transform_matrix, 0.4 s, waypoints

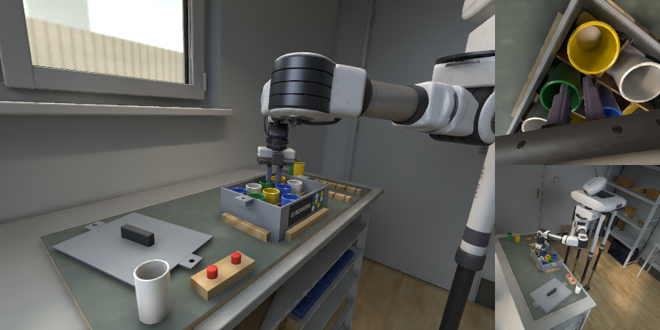R 657 -96 79, 3 2 -100, -88 -48 -4, 16. Base. Camera 423 621 315, 40 -89 -22, -91 -42 4
matrix: 0.476 -0.879 0.031 0.657 -0.879 -0.475 0.020 -0.096 -0.003 -0.037 -0.999 0.079; gripper: 0.016
base: 0.000 0.000 0.000

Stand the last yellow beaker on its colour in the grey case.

matrix: 0.476 -0.879 0.031 0.657 -0.879 -0.476 0.020 -0.098 -0.003 -0.037 -0.999 0.114
